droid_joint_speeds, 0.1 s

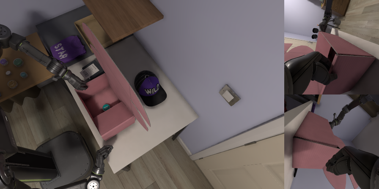R joints -15 15 16 92 128 -58 -165, 461 -264 112, 98 15 -15, -4 83 56, 0, tips 12 35 105, 20 41 105, 6 42 106, -8 34 53, -18 33 48. L joints 88 57 -115 115 61 -20 -26, 498 141 155, 53 1 -85, -2 100 0, 7, tips 12 -29 104, 17 -48 105, 3 -48 105, -8 -36 47, -18 -35 43. Torso joints 775. Base. Camera 532 -481 1169, 22 35 -91, 85 -52 0

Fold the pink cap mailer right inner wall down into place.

[-0.38, -0.20, 0.13, 0.41, -0.10, -0.04, 0.03, 1.00, 0.000, -0.012, 0.000, -0.004, 0.019, 0.003, 0.003, 0.013, -0.003, 0.000, 0.000, 0.000, 0.000, 0.000, 0.000, 0.01, 0.01, 0.00, 0.01, 0.00, 0.00, 0.00, 1.00, 0.000, 0.000, 0.000, 0.000, 0.000, 0.000, 0.000, 0.000, 0.000, 0.000, 0.000, 0.000, 0.000, 0.000, 0.000, -0.003, 0.000, 0.000, 0.00]
